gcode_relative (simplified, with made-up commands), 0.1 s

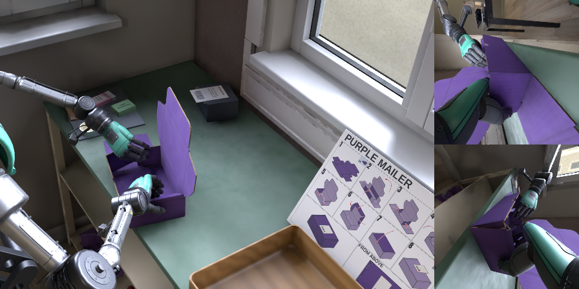R 480 -76 55, 67 -1 -74, 8 99 6, 39, tips 13 21 124, 18 79 125, 3 72 125, -12 68 121, -28 70 109. L 544 133 38, 74 -18 -65, 23 97 -1, 0, tips 12 -36 124, 21 -49 125, 4 -52 126, -13 -53 123, -26 -51 109. Base. Camera -32 -1058 1141, 45 64 -62, 83 -55 5

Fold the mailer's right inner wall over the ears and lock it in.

T1 G91 G1 X0.0 Y0.0 Z0.0 A0.0 B0.0 C0.0 S24.0
T2 G91 G1 X0.0 Y0.3 Z-0.6 A0.0 B-0.1 C0.1 S0.0
T2 M100 (little) -0.7 -1.0 -0.2
